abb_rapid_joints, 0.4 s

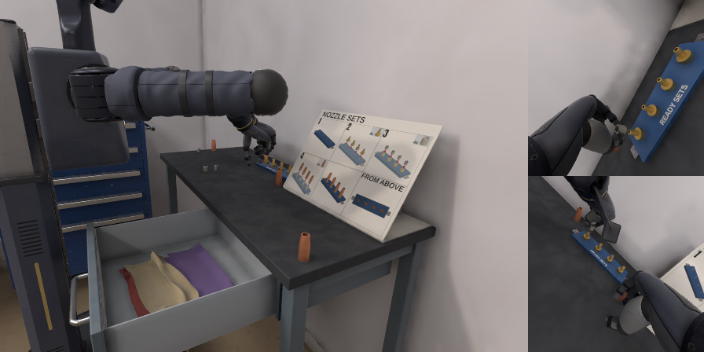R joints 94 35 -100 115 52 -73 80, 528 -73 888, 0 0 -100, 99 13 0, 17, tips 15 24 124, 15 69 125, 6 44 74, -10 41 66, -21 39 60. L joints 99 23 -117 83 45 -52 60, 703 118 874, 27 30 -91, -93 34 -16, 3, tips 14 -34 124, 16 -60 125, 7 -45 62, -10 -42 56, -22 -41 51. Torso joints 612. Base. Camera 4 -938 1147, 52 80 -30, 84 -54 3
T_ROB_R: MoveAbsJ [93.5,35.4,-99.6,115.1,52.4,-72.6,80.2], vmax, fine, tool0;
T_ROB_R: g_MoveTo 17.4;
T_ROB_R: Set_thumb [14.8,24.0,124.1];
T_ROB_R: Set_index [15.4,69.4,125.2];
T_ROB_R: Set_middle [6.4,43.5,74.0];
T_ROB_R: Set_ring [-9.5,40.5,65.9];
T_ROB_R: Set_little [-21.5,39.1,59.8];
T_ROB_L: MoveAbsJ [99.0,22.9,-117.0,82.9,45.4,-52.2,60.1], vmax, fine, tool0;
T_ROB_L: g_MoveTo 3.3;
T_ROB_L: Set_thumb [14.3,-34.3,124.2];
T_ROB_L: Set_index [15.8,-60.4,125.1];
T_ROB_L: Set_middle [6.6,-44.8,62.5];
T_ROB_L: Set_ring [-10.4,-41.6,56.3];
T_ROB_L: Set_little [-21.9,-41.2,50.9];
Set_torso [612.4];
Set_base [0.0,0.0,0.0];

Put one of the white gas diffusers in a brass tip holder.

T_ROB_R: g_MoveTo 17.1;
T_ROB_R: Set_thumb [14.3,24.5,124.2];
T_ROB_R: Set_index [15.4,69.1,125.1];
T_ROB_R: Set_middle [6.2,43.7,73.8];
T_ROB_R: Set_ring [-9.6,39.9,65.6];
T_ROB_R: Set_little [-21.3,39.1,59.8];
T_ROB_L: MoveAbsJ [98.7,22.4,-117.0,83.3,45.2,-53.5,60.9], vmax, fine, tool0;
T_ROB_L: g_MoveTo 0.0;
T_ROB_L: Set_thumb [15.7,-45.0,121.1];
T_ROB_L: Set_index [17.3,-50.3,122.0];
T_ROB_L: Set_middle [6.5,-44.3,63.1];
T_ROB_L: Set_ring [-10.2,-43.5,55.3];
T_ROB_L: Set_little [-21.4,-41.3,50.8];
Set_base [0.1,0.0,0.0];
